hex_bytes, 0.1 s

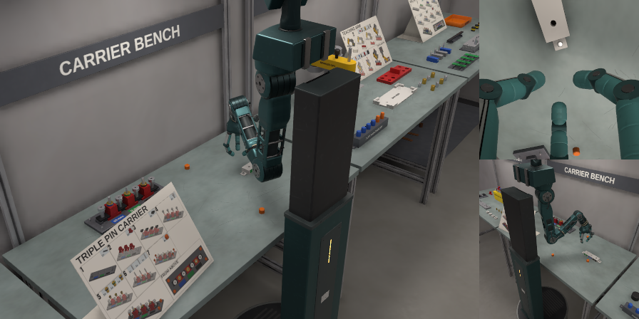R -17 1055 1805, 0 100 -1, 6 -1 -100, 36, tips 0 -26 153, 23 13 153, -23 13 152. Base. Camera 1174, -1 52 85, 100 1 0

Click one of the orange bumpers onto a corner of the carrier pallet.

94677E86D7FA7F2901C12800800800800800800800800800800800800
